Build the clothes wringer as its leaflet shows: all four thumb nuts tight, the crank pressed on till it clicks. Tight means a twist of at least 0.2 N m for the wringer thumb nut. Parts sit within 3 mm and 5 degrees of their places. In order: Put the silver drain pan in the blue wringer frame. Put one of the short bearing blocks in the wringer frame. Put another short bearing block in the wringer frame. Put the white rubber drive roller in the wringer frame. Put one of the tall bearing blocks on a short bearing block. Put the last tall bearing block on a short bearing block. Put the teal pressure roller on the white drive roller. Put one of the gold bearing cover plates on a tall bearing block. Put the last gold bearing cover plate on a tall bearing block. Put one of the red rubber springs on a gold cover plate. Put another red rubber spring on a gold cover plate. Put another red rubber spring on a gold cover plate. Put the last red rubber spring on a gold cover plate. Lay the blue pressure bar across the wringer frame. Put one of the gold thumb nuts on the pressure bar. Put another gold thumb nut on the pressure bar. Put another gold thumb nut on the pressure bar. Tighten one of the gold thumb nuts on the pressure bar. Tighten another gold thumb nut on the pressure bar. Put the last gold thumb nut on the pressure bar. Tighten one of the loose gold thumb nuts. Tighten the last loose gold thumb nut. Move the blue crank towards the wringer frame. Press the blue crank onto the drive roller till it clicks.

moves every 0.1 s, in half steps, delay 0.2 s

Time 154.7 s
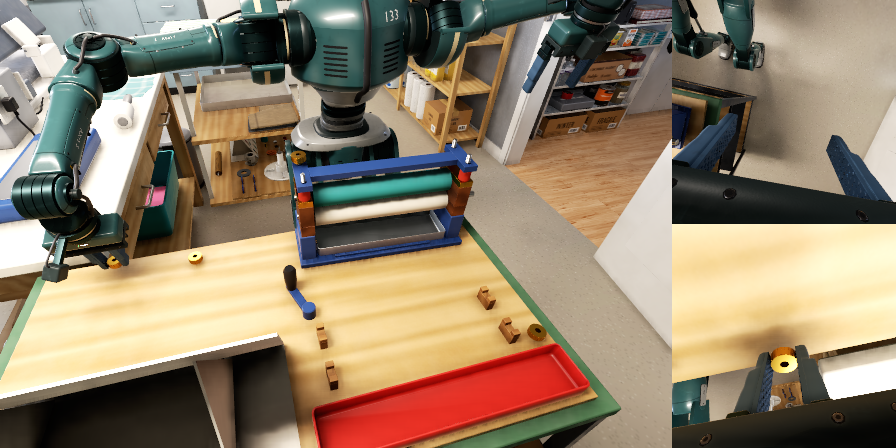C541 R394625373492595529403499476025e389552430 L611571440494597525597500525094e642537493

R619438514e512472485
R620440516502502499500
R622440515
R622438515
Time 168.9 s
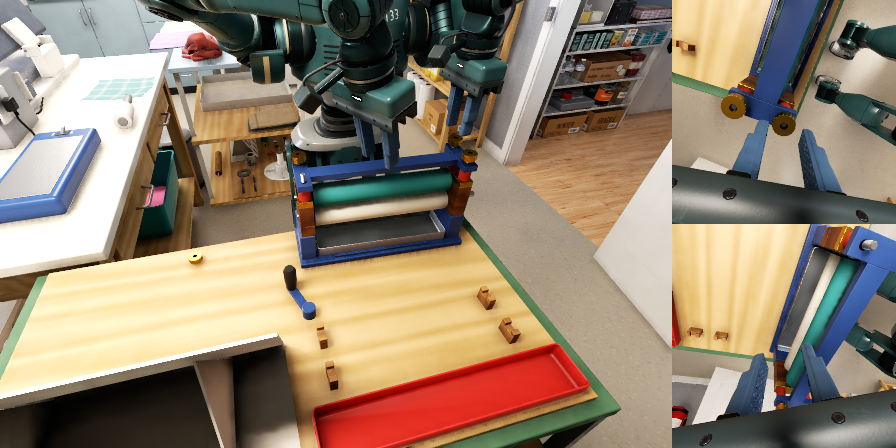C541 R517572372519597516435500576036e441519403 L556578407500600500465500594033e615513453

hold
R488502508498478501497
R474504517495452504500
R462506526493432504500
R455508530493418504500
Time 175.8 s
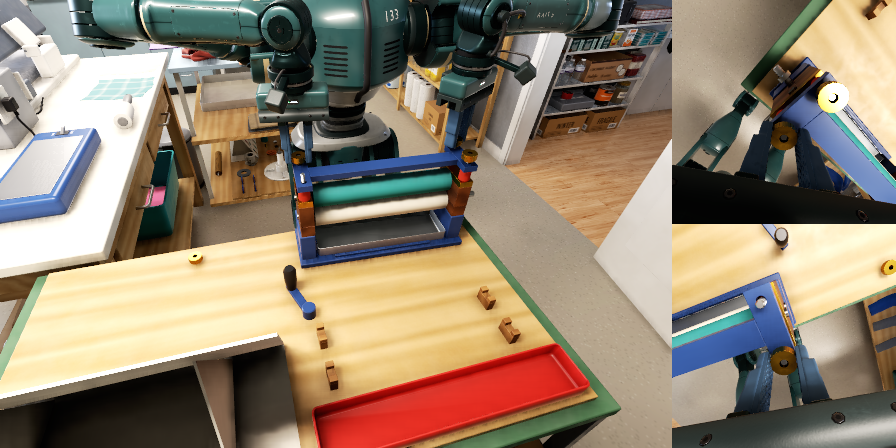C541 R483586394500600500401500515025e409530412 L557585407500600499415500447025e621539444

R502500499500618500500 L497500499500618500500
R502500499500618500500e504480507 L497500499500618500500
R502500499500618500500 L497500499500620500500e499510496
R502500499500610500500 L497500499500612500500
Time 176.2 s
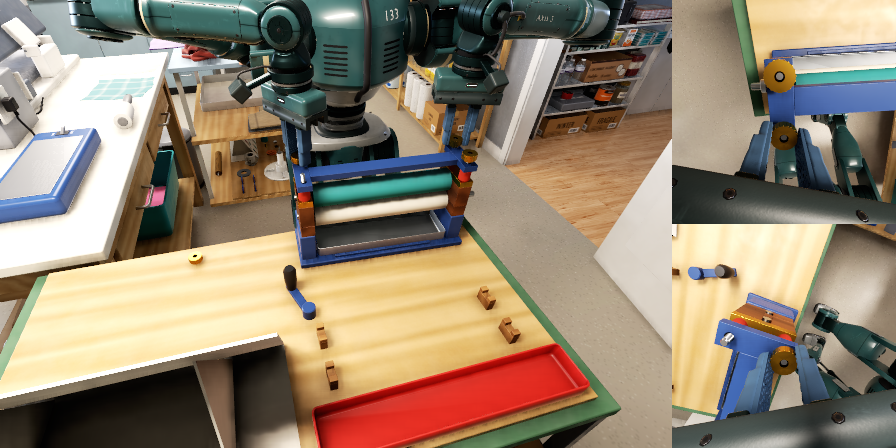C541 R483586394500600499447500585025e409528414 L557585407500600500405500530025e621542443

R502500499500568500500 L497500499500570500500
R502500499500526500500
L497500499500504500500
hold
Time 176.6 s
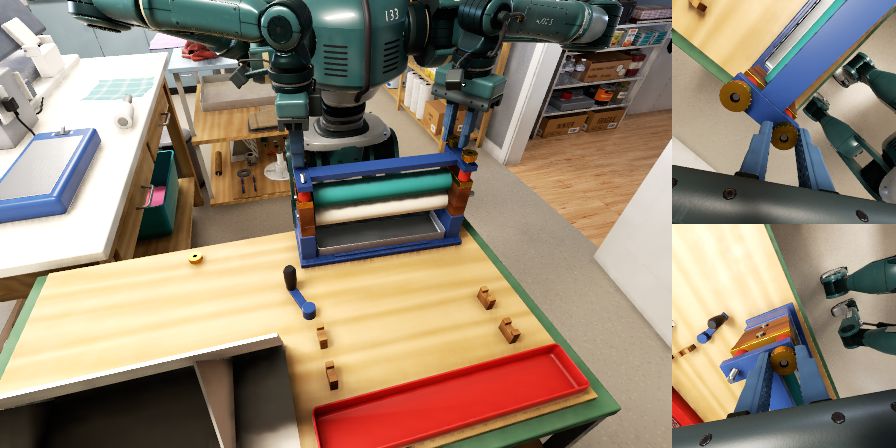C541 R483586394499600499497501600025e410525414 L557585407500600500434500575025e621544443

R502500499500494500514 L497500499500496500514
R502500499500472500509 L497500499500474500508
R502500499500444500500 L497500499500444500500
R500500500500414500500 L500500500500414500500e501488504
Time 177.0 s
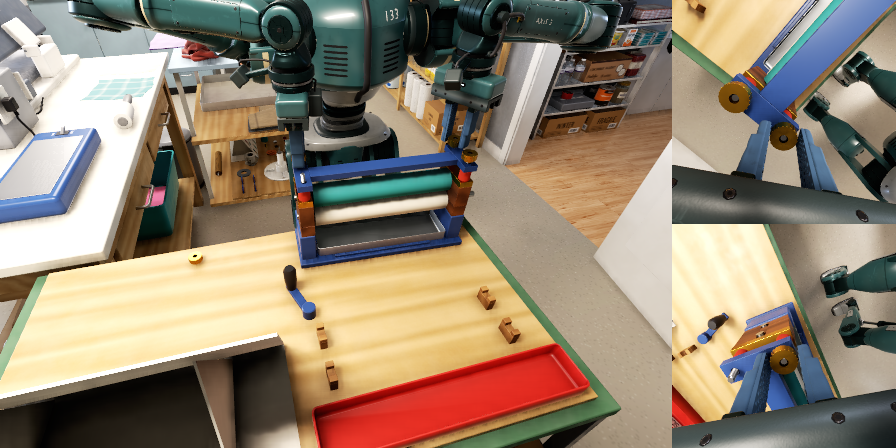C541 R483586394499600499490501599036e410525414 L556585407500600500429500570033e620544443

R500500500500394500500 L500500500500394500500
R500500500500386500500e497512497 L501500502500386500500
R500500500500382500500 L500500500500384500500e502484506
R498500501500382500500 L500500500500384500500
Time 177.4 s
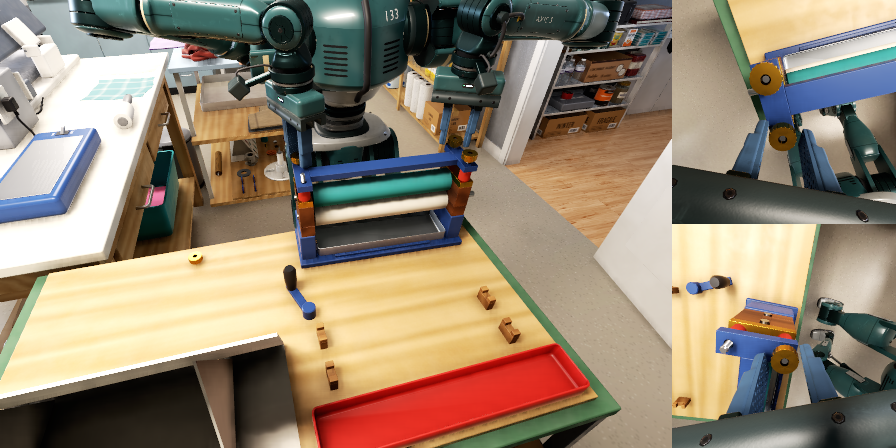C541 R483586394500600499426500567034e410528413 L556585407500600500400500505033e621541443

R498500501499382498500 L500498500500382500500
R498500501500382500500 L501500502500382500500e500482506
R500500500500380500500 L502500499500382500500
R502500499500380500500e501508496 L502500499500382500500
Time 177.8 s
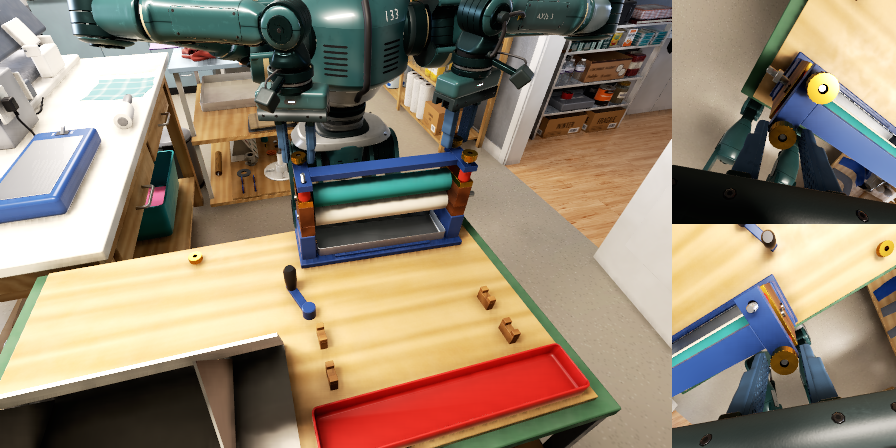C541 R483586394500600500401500487034e409532412 L556585407500600500431500428033e621538444

R500500500500382500500 L500500500500382500500
R500500500500384500500 L500500500500384500500e498480505
R500502500500382500500 L500500500500382500500
R499500498500382500500 L500500500500384500500
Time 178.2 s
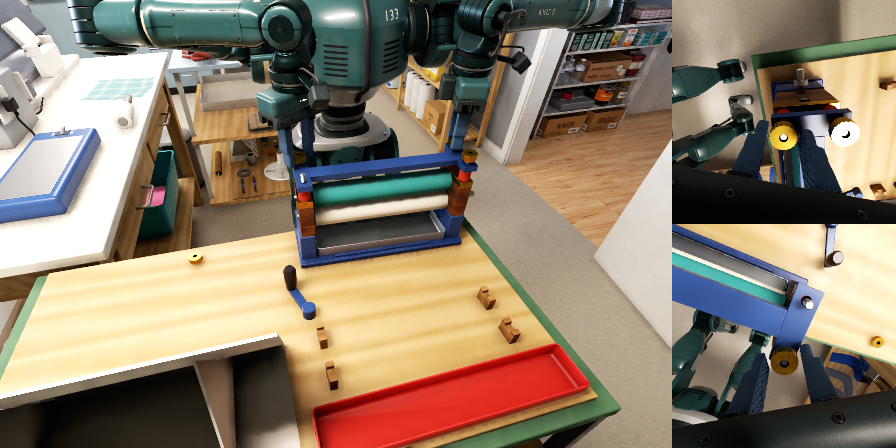C541 R483586394500600500446500416034e409534411 L556585407500600500511500401033e620534446

R500500500500382500500e497508499 L500500500500384500500e498482505
R498500501500382500500 L500500500500384500500
R498500501500382500500 L501500502500384500500e496478508
R500500500500382500500 L502500499500382500500
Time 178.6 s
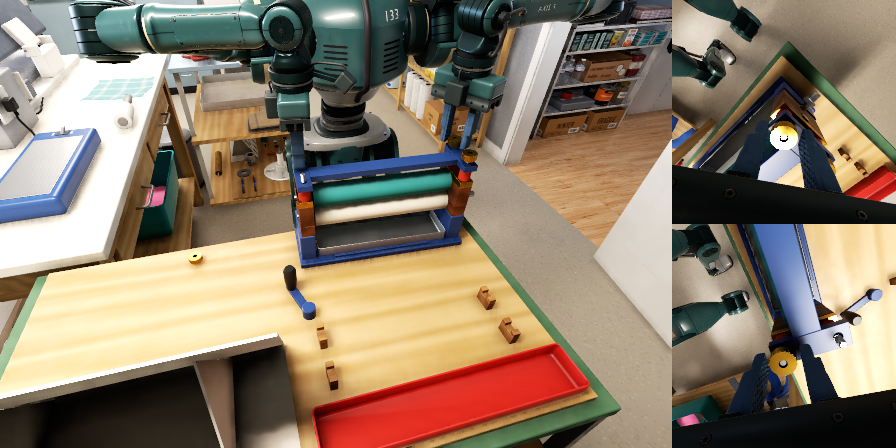C541 R483586394499600500530500405034e409537410 L556585407500600500582500443033e620531447

R500500500500382500500e501508497 L500500500500384500500
R500500500500382500500 L500500500500382500500
R500500500500382500500 L500500500500384500500e494476508
R498500501501382502500 L502500499500384500500
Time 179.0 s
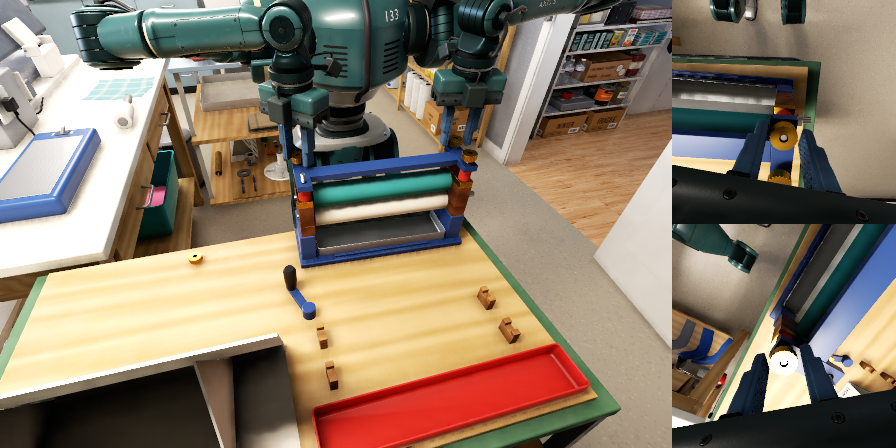C541 R483586394499600499593500462034e409539410 L556585407500600500596500526033e619527448

R500500500501382502500e501510496 L500500500500382500500
R500500500502380499500 L500500500500382500500
R499500498502380499500e499506498 L500500500500382500500e492474509
R499500498500382500500 L503500501500384500500
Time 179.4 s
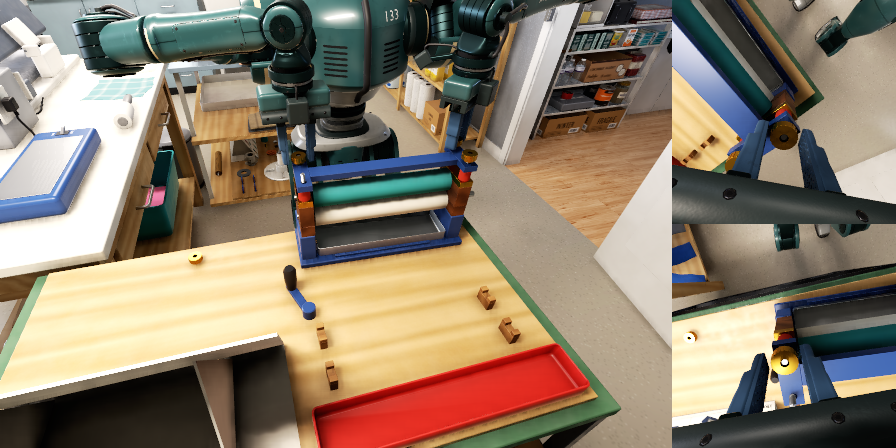C541 R483586394499600500588501547034e409542409 L556585407500600500543500590033e617522449

R500500500500392500500 L501498502500392500500
R501502502500430500500 L500500500500430500500
hold
L500500500500496500500
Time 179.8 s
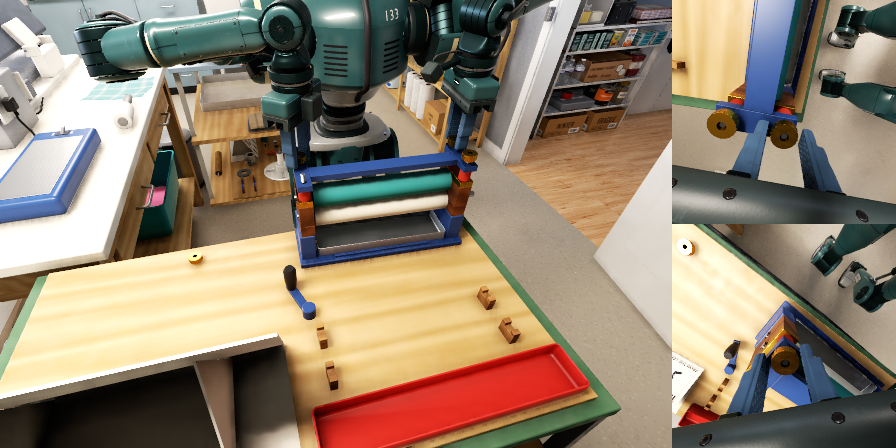C541 R483586394500600500535501594034e409544408 L556585407500600500472500596033e616517451

hold
hold
R500500500500526500478 L500500500500528500479e500500500
R500500500500556500500 L500500500500558500500
R500500500500586500500e497490503 L500500500500586500500
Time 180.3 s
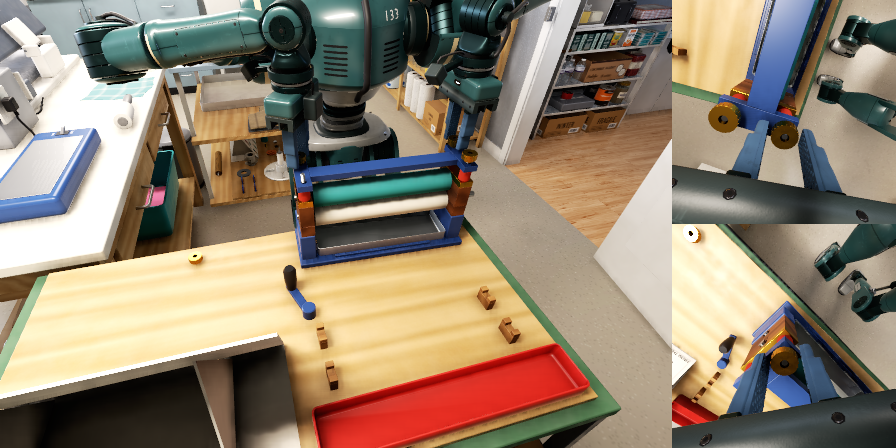C541 R483586394500600499540501592032e409544408 L556585407500600500478500597029e616517451

R499500498500606500500 L500500500500604500500
R499500498500616500500 L500500500500614500500
R499500498500620500500e499486504 L498500501500618500500e509522495
R499500498498618501500 L498500501500616500500
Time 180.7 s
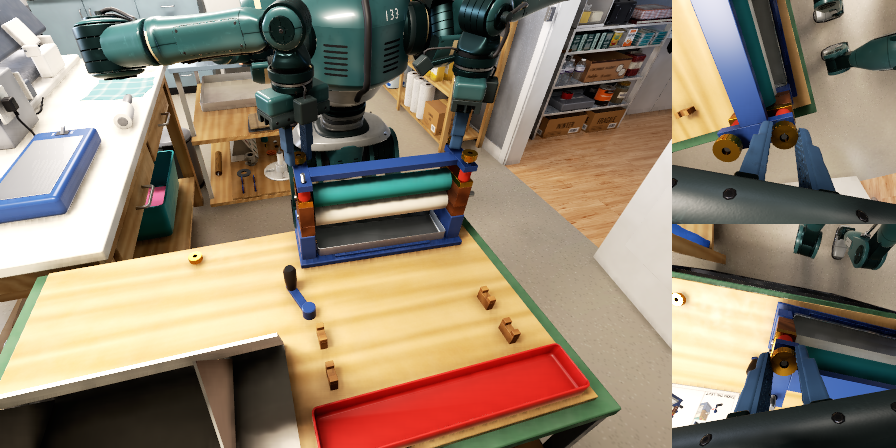C541 R483586394500600500591500542025e409542409 L556585407500600500548500588025e618522449

R499500498498620501500 L498500501500618500500
R499500498500620500500e499488504 L499500503501618502500e507520496
R499500498500620500500 L499500503501618502500
R499500498498618501500 L499500503500618500500
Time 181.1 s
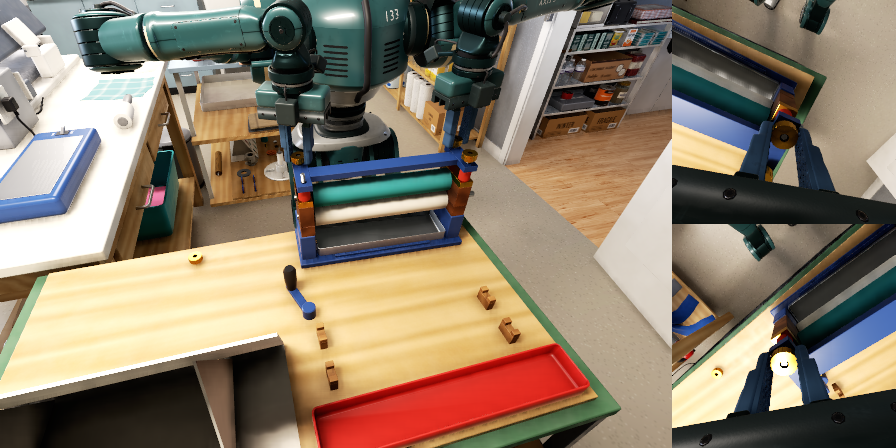C541 R483586394500600500590500457025e409539410 L556585407500600499598500521025e619527448

R499500498498618501500 L501500502502616499500e504518494
R499500498500620500500 L501500502502618499500
R499500498500620500500e499486504 L501498502500618500500
R497500499500620500500 L501498502500618500500
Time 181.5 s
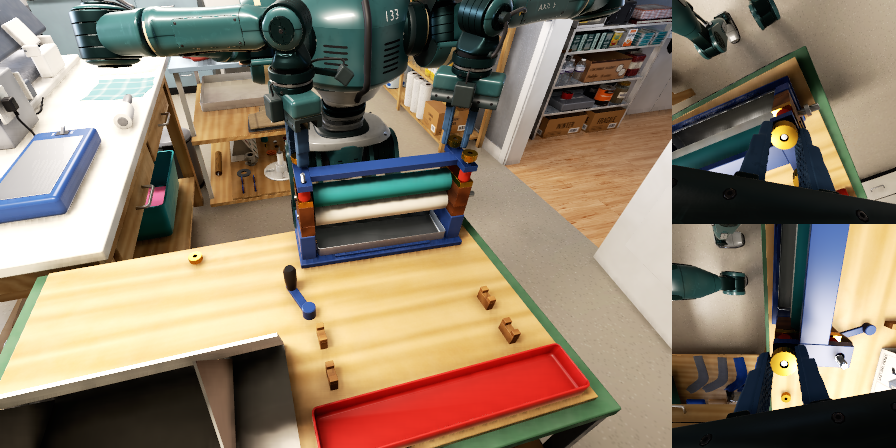C541 R483586394500600500526500403025e409537410 L556585407500600500579500439025e620531447

R498500501501618502500 L501498502500616500500e501514496
R498500501501618502500e501486504 L500498500500618500500
R500500500500618500500 L500498500500618500500
R500500500500620500500e502482506 L500498500500618500500
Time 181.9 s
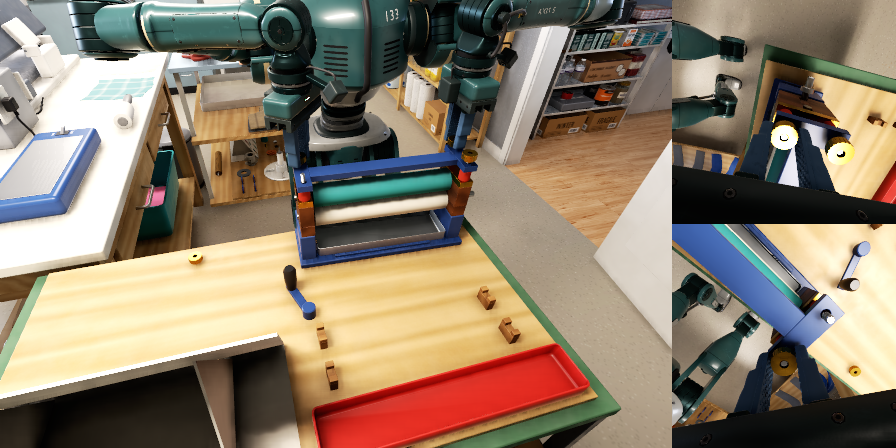C541 R483586394500600500442500418025e409535411 L556585407500600500505500400025e621535446

R500500500500620500500 L500498500499618498500
R501500502500618500500 L499498498500618500500e498512494
R501500502502618499500 L499498498500618500500
R503500501502620499500 L499498498500618500500e499510496
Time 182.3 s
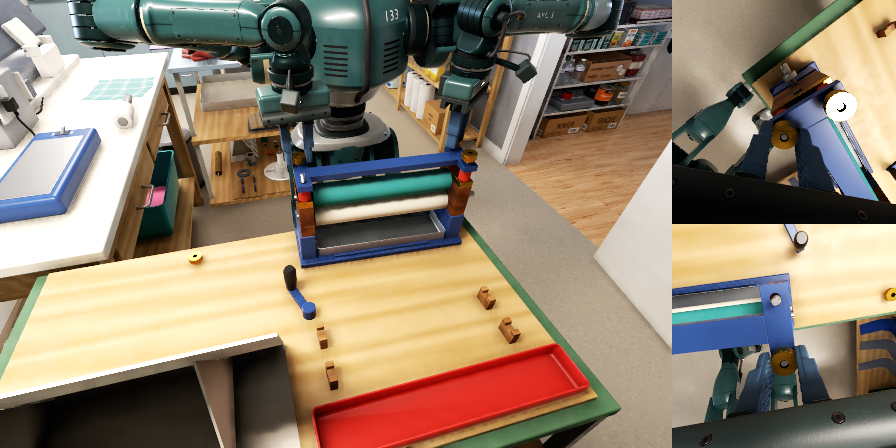C541 R483586394500600499400500492025e409532412 L556585407500600500427500431025e621539444

R503500501502620499500e504482505 L499498496498618501500
R503500501500618500500 L499498496498618501500
R503500501500618500500 L497498497498618501500
R504500501501620497500 L497498497498618501500e499510496
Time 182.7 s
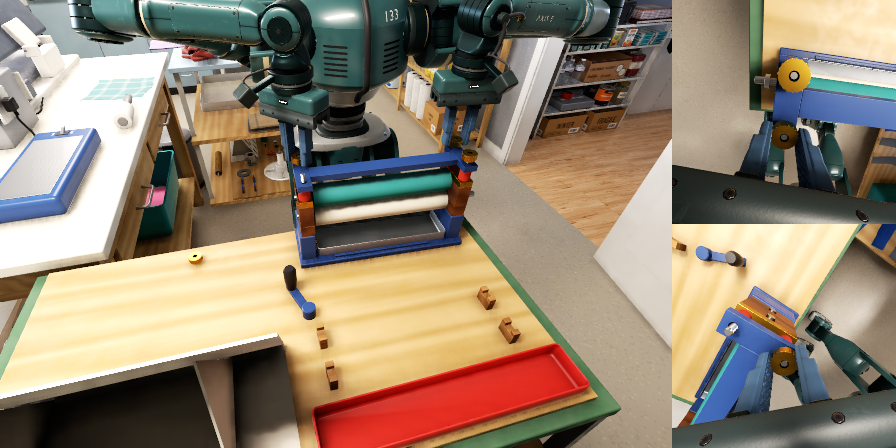C541 R483586394499600499430500571025e409528413 L557585408500600500401500511025e621542444

R504500501501612497500 L497496497498612501500
R504500501501568497500 L495496498498570501500
R504500501499526498500
Re503490503 L495496498498504501500
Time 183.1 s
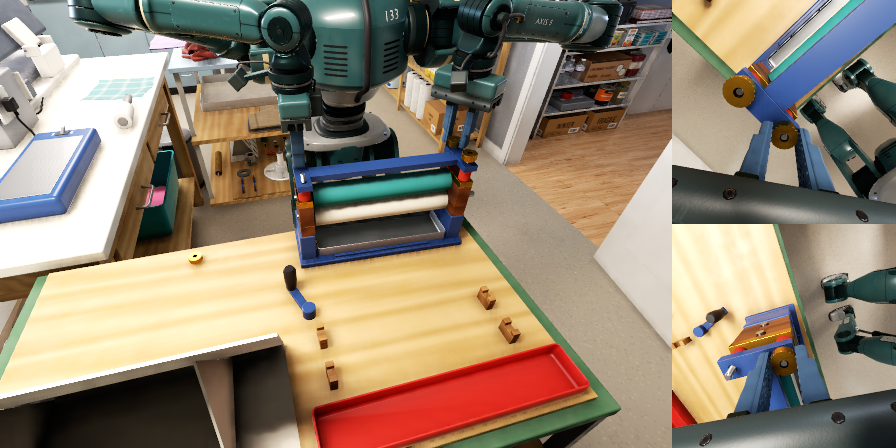C541 R483586394499600499495501600025e410526414 L557585407501600500433500574025e621544443

hold
hold
R504500499501472497514 L495496498499474503515
R504500499499442498509 L495496498499444503508
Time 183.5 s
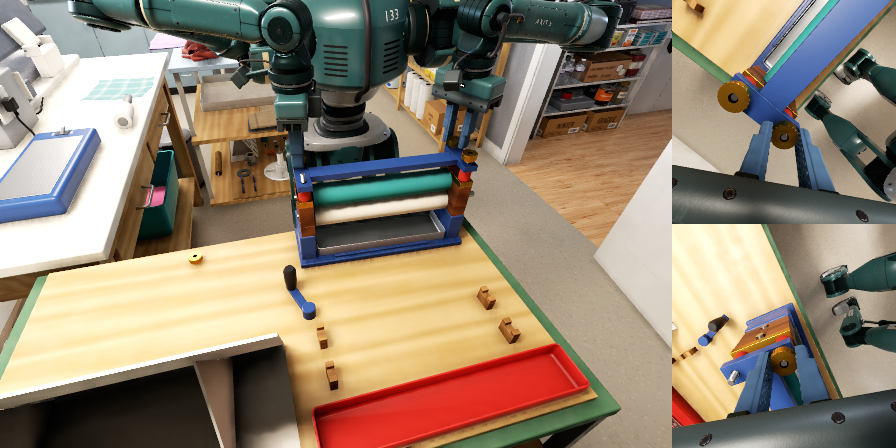C541 R483586394499600499498501600025e410525414 L557585407501600500435500576025e621544443

R500500500500412500500 L499500498500414500500e499484503
R500500500500392500500 L500502500500394500500
R500500500500384500500 L501500502500384500500
R500500500500382500500 L501500502500382500500e499488503
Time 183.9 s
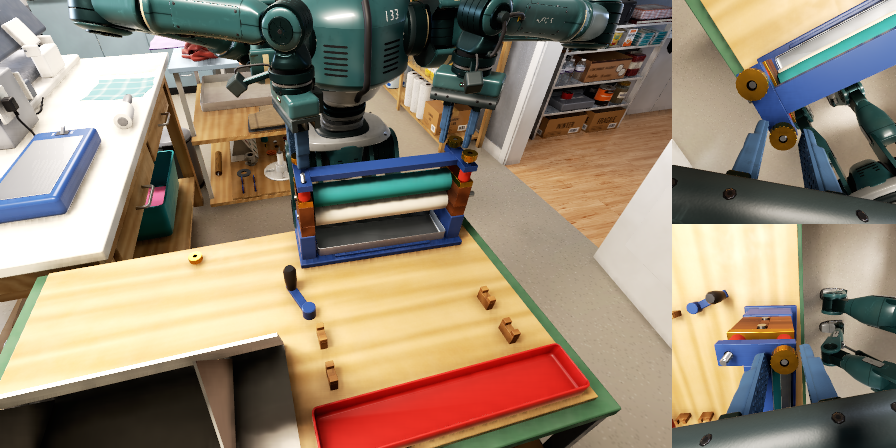C541 R483586394500600500442500582034e410528413 L556585407500600500404500528033e621542443

R500500500500382500500 L500500500500382500500
R498500501499382498500e497510499 L500500500500384500500e499482504
R498500501499380498500 L500500500500382500500
R500500500498382501500 L500500500500382500500
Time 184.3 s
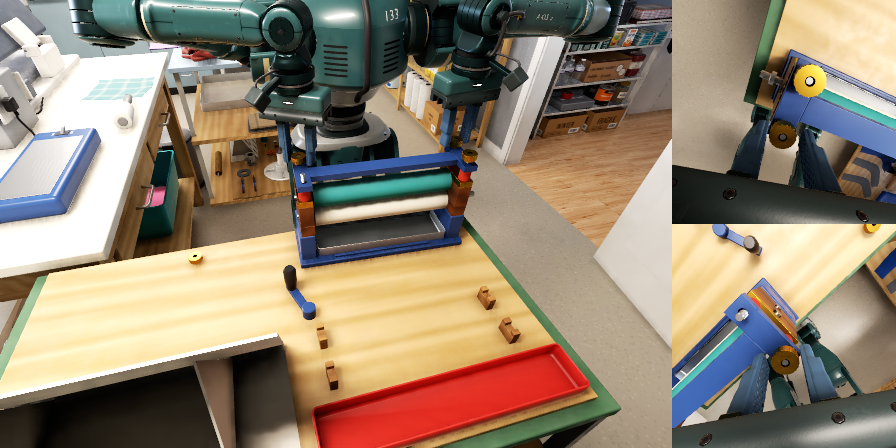C541 R483586394500600500400500509034e409531412 L556585407500600500416500445033e621539444

R500500500498382501500 L500500500500382500500e500482506
R500500500500382500500 L502502499500382500500
R500500500500380500500e499506498 L500500500500382500500
R500500500500382500500 L500500500500384500500
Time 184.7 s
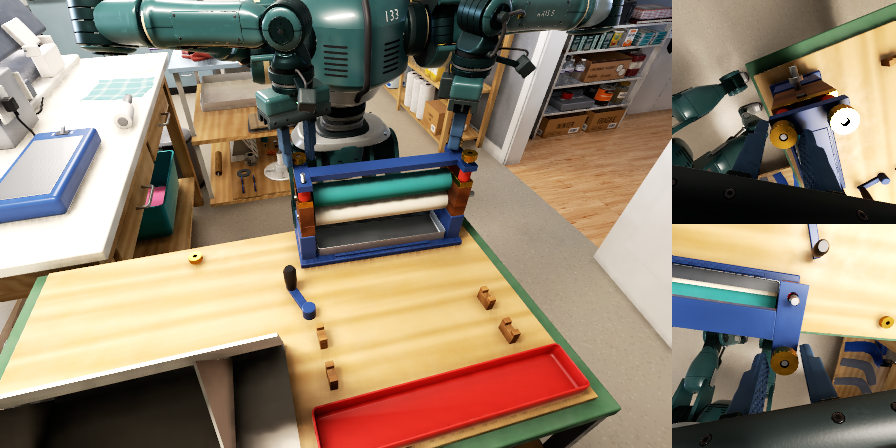C541 R483586394500600499429500429034e409535411 L556585407500600500488500401033e620536445

R500500500500382500500 L500500500500382500500e498480505
R498500501500382500500 L500500500500382500500
R499500498500382500500 L503498501500382500500e499478509
R499500498500382500500 L501500502500384500500
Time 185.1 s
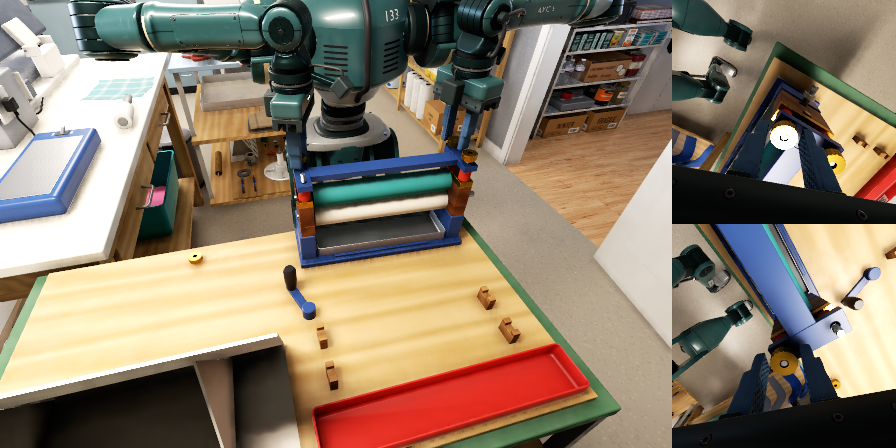C541 R483586394500600500509500400034e409536410 L556585407501600500568499427033e620532446

R500500500500380500500e501508497 L500500500500382500500
R500500500500382500500 L500500500500384500500
R500500500500382500500 L500500500500384500500e496476508
R500500500501380502500 L502500499500382500500
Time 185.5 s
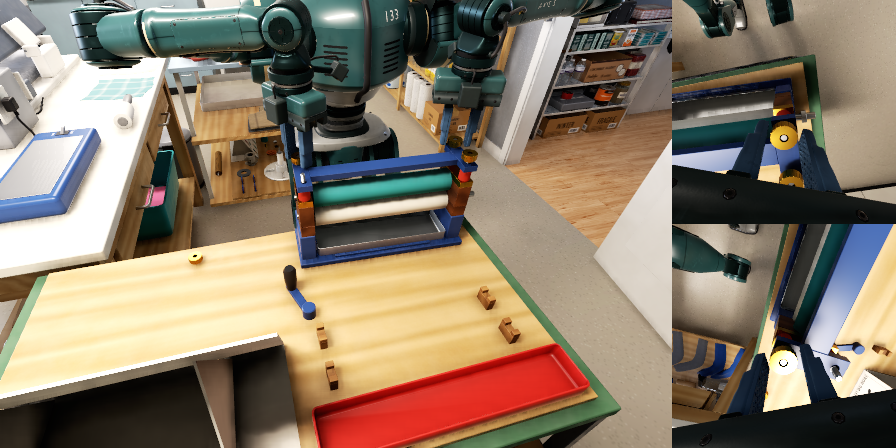C541 R483586394500600500582500443034e409539410 L556585407500600500600500504033e619528447

R498500501501382502500 L500500500498384501500
R500500500500382500500e499508498 L500500500500382500500e492476509
R500500500500382500500 L500500500500382500500
R498500501500382500500 L500500500500382500500
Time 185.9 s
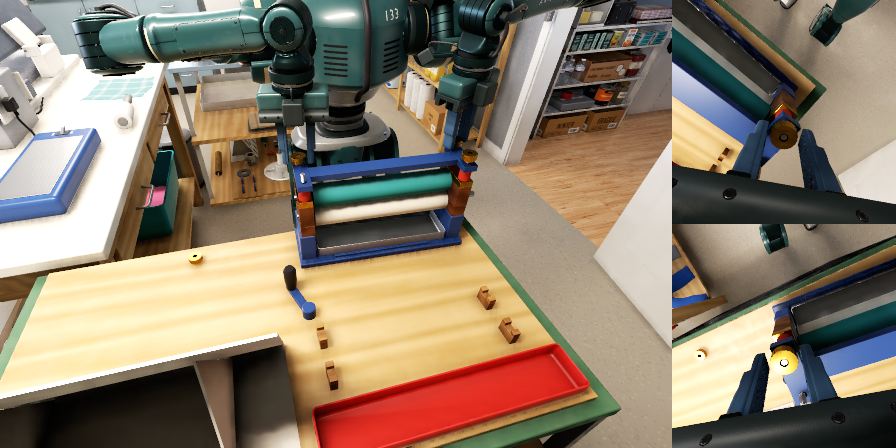C541 R483586394499600500596501526034e409541409 L556585407500600500562500579033e618523449

R500500500501382502500 L503500501500382500500e491476510
R500500500501390502500e501506497 L502500499500390500500
R500500500500430500500 L500498500499430498500
R500500500500472500500
